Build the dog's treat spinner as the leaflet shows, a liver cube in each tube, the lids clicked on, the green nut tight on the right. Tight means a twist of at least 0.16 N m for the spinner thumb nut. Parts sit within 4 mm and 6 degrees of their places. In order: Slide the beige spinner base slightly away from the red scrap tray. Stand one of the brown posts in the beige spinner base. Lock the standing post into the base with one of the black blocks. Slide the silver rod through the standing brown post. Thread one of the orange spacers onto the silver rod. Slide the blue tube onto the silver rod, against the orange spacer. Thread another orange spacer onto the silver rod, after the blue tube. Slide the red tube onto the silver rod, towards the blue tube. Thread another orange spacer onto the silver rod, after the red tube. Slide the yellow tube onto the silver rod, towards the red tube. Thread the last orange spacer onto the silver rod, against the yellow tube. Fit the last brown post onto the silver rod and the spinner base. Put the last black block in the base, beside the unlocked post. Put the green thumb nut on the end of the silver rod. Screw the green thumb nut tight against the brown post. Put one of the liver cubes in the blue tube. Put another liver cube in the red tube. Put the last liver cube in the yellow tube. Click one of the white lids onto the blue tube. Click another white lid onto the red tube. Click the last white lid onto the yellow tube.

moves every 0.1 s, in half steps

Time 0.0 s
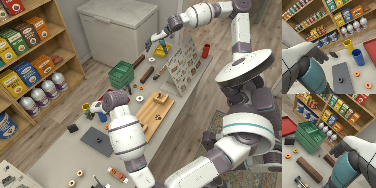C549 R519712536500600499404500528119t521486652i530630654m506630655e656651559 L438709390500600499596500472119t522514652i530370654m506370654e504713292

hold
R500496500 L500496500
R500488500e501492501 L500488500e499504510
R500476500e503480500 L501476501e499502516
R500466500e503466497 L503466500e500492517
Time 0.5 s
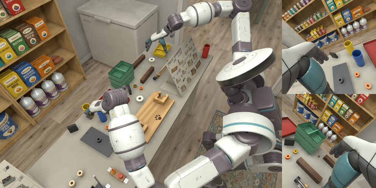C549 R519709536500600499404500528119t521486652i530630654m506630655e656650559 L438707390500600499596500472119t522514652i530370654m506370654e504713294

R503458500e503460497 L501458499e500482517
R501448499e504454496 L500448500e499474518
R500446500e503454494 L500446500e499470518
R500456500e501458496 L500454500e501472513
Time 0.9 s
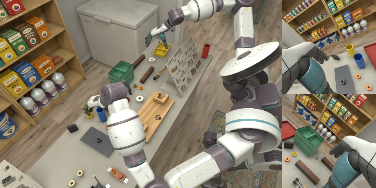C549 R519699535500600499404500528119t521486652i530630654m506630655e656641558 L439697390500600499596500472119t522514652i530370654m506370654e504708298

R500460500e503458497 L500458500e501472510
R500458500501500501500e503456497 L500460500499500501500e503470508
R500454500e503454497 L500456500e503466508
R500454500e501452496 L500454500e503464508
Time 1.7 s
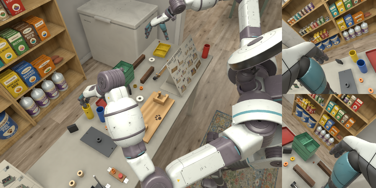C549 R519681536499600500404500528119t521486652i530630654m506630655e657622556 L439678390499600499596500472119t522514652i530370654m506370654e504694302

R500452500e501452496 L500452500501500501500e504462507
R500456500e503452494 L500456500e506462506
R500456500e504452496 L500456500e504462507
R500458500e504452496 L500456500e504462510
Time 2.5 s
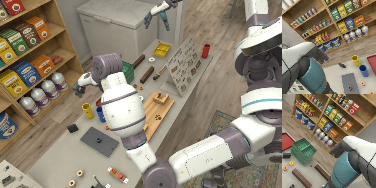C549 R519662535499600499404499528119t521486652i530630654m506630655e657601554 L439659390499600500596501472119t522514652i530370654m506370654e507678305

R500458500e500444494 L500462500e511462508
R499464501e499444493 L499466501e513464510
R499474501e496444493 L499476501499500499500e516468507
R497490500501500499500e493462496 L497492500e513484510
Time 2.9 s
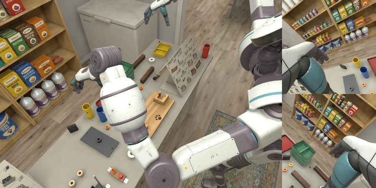C549 R519655536499600499404499528119t521486652i530630654m506630655e657590553 L439653390499600500596501472119t522514652i530370654m506370654e509671306

R497500500 L497504500e507502510
R497508500499500499500
L499500501500500500500
hold
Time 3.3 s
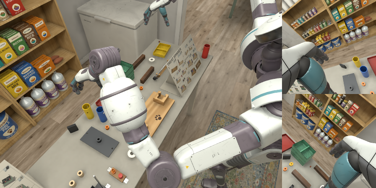C549 R519656536500600499404501528119t521486652i530630654m506630655e656588553 L438654390500600499596500472119t522514652i530370654m506370654e510672307

hold
E501500
E517501
R500498500 E545502
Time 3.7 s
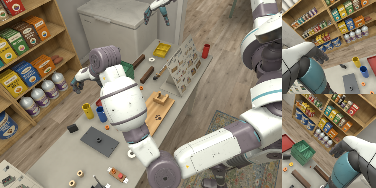C549 R519656535500600499404500528119t521486652i530630654m506630655e656588553 L439653390500600499596500472119t522514652i530370654m506370654e510671307

E578503
E598504
E597503
L500498500 E573503
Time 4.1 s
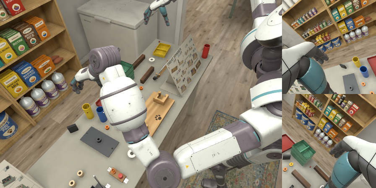C549 R519656536500600499404500528119t521486652i530630654m506630655e656588553 L438653390500600499596500472119t522514652i530370654m506370654e510671307

hold
hold
hold
hold
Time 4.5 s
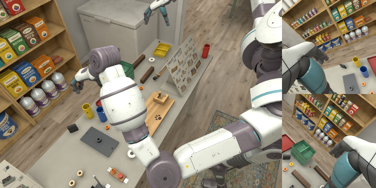C549 R519656536500600499404500528119t521486652i530630654m506630655e656588553 L438653390500600499596500472119t522514652i530370654m506370654e510671308

hold
hold
hold
Re500488492
Re499470482
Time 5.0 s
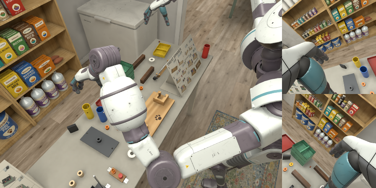C549 R519656536500600499404500528119t521486652i530630654m506630655e656587552 L438653390500600499596500472119t522514652i530370654m506370654e510671308

Re498456471
Re498458473
hold
hold
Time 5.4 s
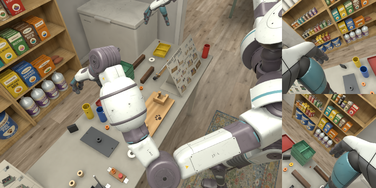C549 R519655535500600499404500528119t521486652i530630654m506630655e656580548 L438653389500600499596500472119t522514652i530370654m506370654e510671308

hold
hold
hold
R508502493507488508500 L511526501500504500500
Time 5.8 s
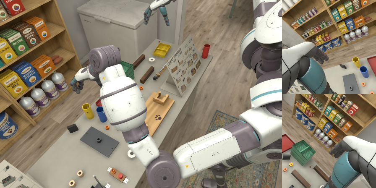C549 R519655536500600499404500528119t521486652i530630654m506630655e656580548 L438653390500600499596500472119t522514652i530370654m506370654e510671308

R516506489515474516500 L524556503502506499500
R526512488519462523500 L535584506502510499500
R528512488522456527500 L542588508504512501500
R527516486527456528500 L545596510504512499500
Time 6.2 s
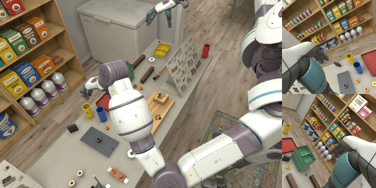C549 R523658533481597512402481499119t521486652i530630654m506630655e668593554 L446670391499600501594501465119t522514652i530370654m506370654e515682302

R520516482529458529500 L545598510504512499500
R512514476531460528500 L544600508504512499500e544554458
R508518471535460527500 L543602506505510496500
R505516467537462527500e525574514 L545598505505510496500
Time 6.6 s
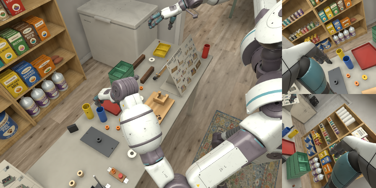C549 R524660529456586525413466465119t521486652i530630654m506630655e678614560 L455691393501600504591501458119t522514652i530370654m506370654e524694294

R502520464538464524500 L548598507505510496500
R499520463539466526500 L548596507507510496500
R496522459541466525500 L546598507507508496500
R496522457541466525500 L546598507507508494500
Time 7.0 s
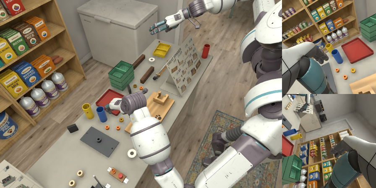C549 R523663521434567534432465435119t521486652i530630654m506630654e681625562 L465711395503600508588501452119t522514652i530370654m506370654e534704287

R496522457541466525500 L546598507507508494500
R497524455539466526500 L545598505507506496500
R498524452539466526500 L543598506507504496500
R500524450541466527500 L542598508507504496500e548532478
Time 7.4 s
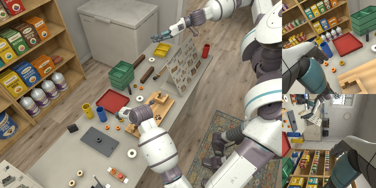C549 R522667511415543531456477413119t521486652i530630654m506630655e681633563 L474731397507599512585500448119t522514652i530370654m506370654e545713281

R500526450541466527500 L538596510505504496500
R499528448541466525500 L531582507503504497500
R499528448541466525500 L522560504503502497500
R501530448541468525500 L511532501
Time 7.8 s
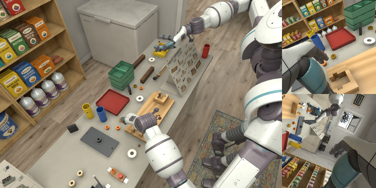C549 R521670501404520520479496402119t521486652i530630654m506630654e679641565 L479745398509599514584500446119t522514652i530370654m506370654e553718279

R501532448541468525500
R504532449541468525500
R504534449541466525500
R504534449542466523500
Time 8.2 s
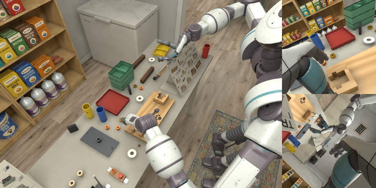C549 R521676488400496497502526403119t521486652i530630654m506630654e675650566 L480747398509599515584500446119t522514652i530370654m506370654e553719278

R502534451544468522500
R503536453545468524500
R503538453543468525500
R503538455542468523500
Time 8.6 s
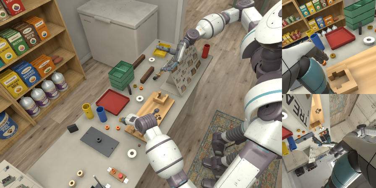C549 R522683476406483471515556419119t521486652i530630654m506630654e669659566 L480747398509599514584500446119t522514652i530370654m506370654e553719278

R504538457544468520500
R503538460546468520500
R503540460546466520500
R501540462546466520500
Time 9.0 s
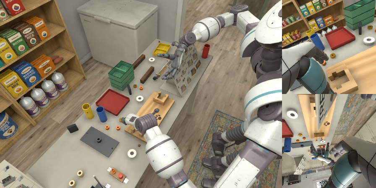C549 R524691467419482444520581445119t521486652i530630654m506630654e662666566 L480747398509599514584500446119t522514652i530370654m506370654e553719279

R502540464546468520500
R501540468545468518500
R502540470544468516500
R500540473546468516500
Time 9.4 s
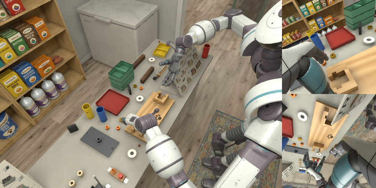C549 R525700459436494423516596478119t521486652i530630654m506630654e654673565 L480747398509599514584500446119t522514652i530370654m506370654e553719278

R501540475547468517500
R500540477546466516500e446518495
R498540480546466516500e444514494
R497538484548466515500
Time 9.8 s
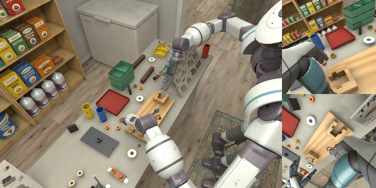C549 R525709455456515411505599514119t521486652i530630654m506630654e643677564 L480747398509599514584500446119t522514652i530370654m506370654e553719278

R499538488548468513500
R497538490548468513500 L500502500
R496536495547466511500
R497536497547466511500
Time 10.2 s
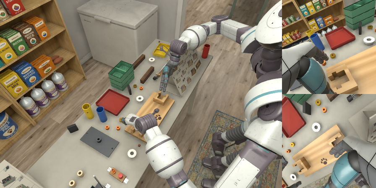C549 R526718453475541412488588545119t521486652i530630654m506630654e632680562 L480747398509599514584500446119t522514652i530370654m506370654e553719279

R496534501547466511500
R496534501547466509500
R495534506548466509500
R495532506548464509500
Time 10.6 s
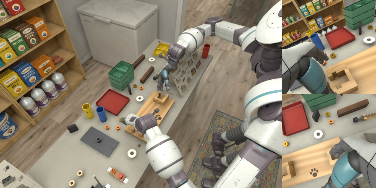C549 R526727455491568427468568566119t521486652i530630654m506630654e621681559 L480747398509599514584500446119t522514652i530370654m506370654e553719279

R496530507548464507500
R495530510548464507500e443494483
R495530510547466505500e444492481
R495530510549464504500e444494479
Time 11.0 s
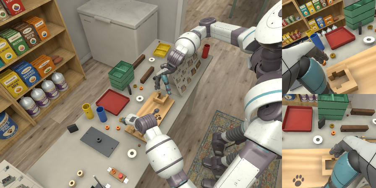C549 R525733458503588453447542574119t521486652i530630654m506630654e610681556 L480747398509599514584500446119t522514652i530370654m506370654e553719279

R495528512549464502500
R496532514548464500500
R495532512548464500500
R495536512548464500500
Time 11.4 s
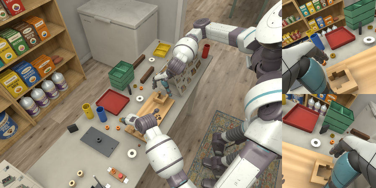C549 R524740463510599487428516567119t521486652i530630654m506630654e599680552 L480747398509599514584500446119t522514652i530370654m506370654e553719279

R496538514546466501500
R497534511539472499500
R498526509529478500500
R499514504516488499500
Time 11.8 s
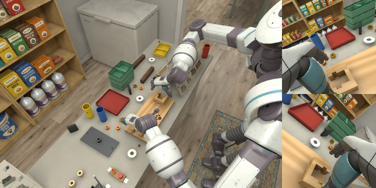C549 R523747466510599514416500555119t521486652i530630654m506630654e592680548 L480747398509599514584500446119t522514652i530370654m506370654e553719279

hold
hold
R503520503500500500500t500502501i500499501m500498500 L501520504t500499500i500501500m500502500
R504538505t500505501i500495501m500495500 L502538508t500496501i500505501m500505500
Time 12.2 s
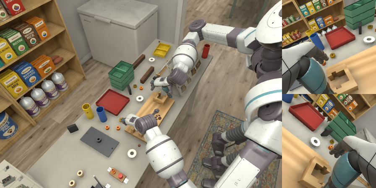C549 R524749467510598515416500554119t521488652i530629654m506629654e592680547 L480749398509598515584500446119t522513652i530371654m506371654e554719279

R506552505t500504501m500495500 L505552511t500496501i500505501
R504548505t500505501i500496500m500495500 L503550512t500494501i500507501m500505500
R504548505t500506500i500501499m500495500 L505550511t500493501i500505500m500505500
R504540505i500503498m500495500 L504542507t500494500i500504500m500505500
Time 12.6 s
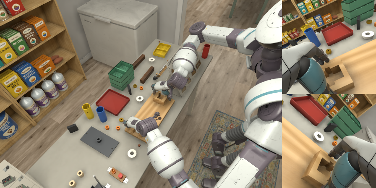C549 R524759468510598515416500554105t522495653i530618657m506623654e593685547 L481759401510598514584500446106t522505653i530380655m506377654e556723281

R502524501t500504500i500505498m500495500 L503526503t499495500i500504500m500505500
Rt500505500i500505498m500495500 Lt500496500i500504500m500505500
Rt500506500i500505498m500495500 Lt500495500i500504500m500505500
Ri500510497m500495500 L500500500t500495500i500504500m500505500
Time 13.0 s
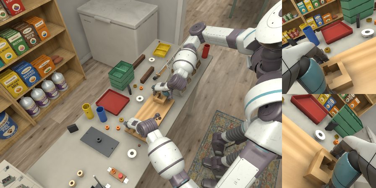C549 R524761468510598515416500554097t522500653i529618657m506617654e594686547 L481761401509598515584500446097t522501653i530384655m506383654e557725281

Rt500505500m500495500 Lt500496500i500504500m500505500
Rt500505500m500495500 Lt500496500i500504500m500505500
Rt500505500m500495500 Lt500496500i500504500m500505500
Rt499500500m500495500 Lt500496500i500504500m500505500
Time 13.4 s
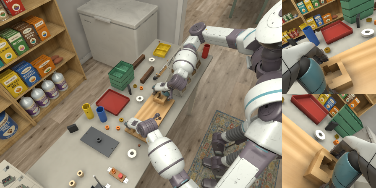C549 R524761468510598515416500554091t522505653i529623656m506610654e594686547 L481762401509598515584500446085t522495653i530389655m506390654e557725281

Rm500495500 Lt500496500i500504500m500505500
Rt500499500m500495500 Lt500501500i500504500m500505500
Rm500495500 Li500504500m499500500
Rt500505501i500502500m500499500 Lt499500500i500499500
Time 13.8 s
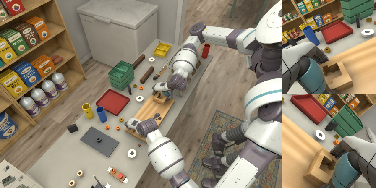C549 R524761468510598515416500554091t521504653i529623656m506606655e594686547 L481762401509598515584500446083t522496653i530393655m506392654e557725281

Rt500516500i500495501m500497499 Lt500489500i500504500m500503500
Rt501526499i500488503m500493499 Lt501478500i500511500m500507500
Rt501527498i500486503m500491499 Lt501471498i500517499m501510499
Rt501526498i500489502m500488499 Lt501474498
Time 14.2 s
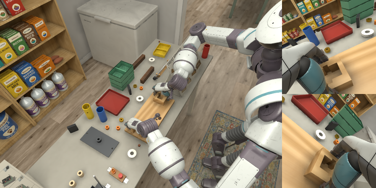C549 R525761468510598515416500554081t521509653i529614658m506608654e594686547 L481762401509599515584500446078t522492653i530393655m506393655e558725281

R497500503m500486498 Lt501473498i500518499m500511499
hold
R500500500
R512500492500506500500i500496500 L499500502500506500500
R526500482501512502500e483498491 L499500502500512500500
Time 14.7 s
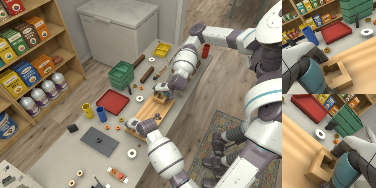C549 R526761467510598515417500556080t521511653i529613658m506610654e594686546 L481762401510599514583500444078t522493654i530394655m505394655e557724281

R536500475501516502500e469490486 L501500502500516500500
R538500472500516500500e462484484 L502498499502516499500
R539500470499516498500e459486481 L504498501502516499500
R539498470500516500500t503520498i500493501m500482498e458484477 L504498501500516500500
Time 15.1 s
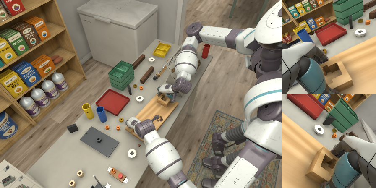C549 R533761462511599513424500565080t520512653i529614657m506611654e588683544 L481762401511598513576500435078t522492654i529394655m505394655e556722280

R535498471500516500500e457484475 L504500501500516500500
R530498474500514500500e460482476 L504500501500514500500
R520500482e472488483
hold
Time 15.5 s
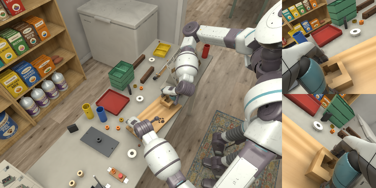C549 R538761458512599512428500570080t520512653i529613657m505611654e581680540 L482762402512599512571500430078t522492654i530394655m505394655e554721280

hold
hold
R501498498t502516499i500495501m501486499e492494494 L502498499t500480499i500513500m501507499
Rt501505500i500498500m500495500e488486495 Lt500493500i500504500m500503500
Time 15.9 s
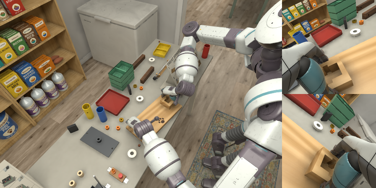C549 R538761458512598512428500570080t521512653i529614657m506611654e580680540 L482762401512599512571500430078t522492654i530394655m505393655e554721280

R501496498500502500500t500499500i500501500m500501500 Lt500501500i500499500m500499500
hold
R499498498t500499500m500501500 Lt500501500
Ri500500501 Lt500501500i500499500m500499500
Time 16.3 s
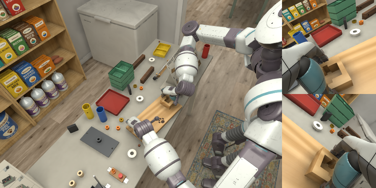C549 R538761458512599512429500570084t520510653i529616657m506613654e579678540 L482761401512598512571500430082t522494653i529392655m505392655e554721280

Rt500497500i500502500m500502500 L500498500t500503500i500498500m500497500
R501498498t500491500i500506499m500507500 L500496500t500507500i500493500m500492500
R499488496t501485500i500509498m500509500e484476496 L499486498t500509500i500489500m500489500
R496474495i501511497m500506500e473450493 L496470495t500509500i500490500m501490500
